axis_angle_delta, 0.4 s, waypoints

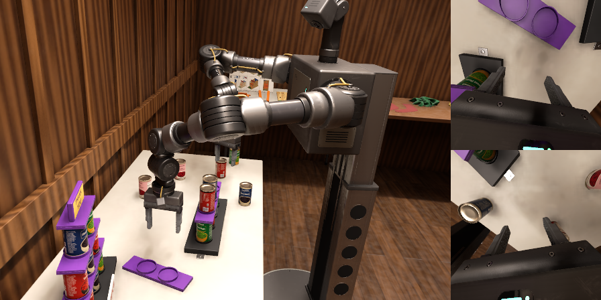R 363 -164 137, 0 0 -100, 79 -61 0, 69. L 581 258 91, 0 0 -100, 97 -23 0, 82. Base. Camera 489 1242 750, -8 -92 -37, -100 7 6

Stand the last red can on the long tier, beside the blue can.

right position: 0.3 -9.6 -1.8; gripper: 7.4
left position: 0.2 2.5 -0.7; rotation: 0.00 0.00 1.00 17.6
base: 0.0 0.0 0.0
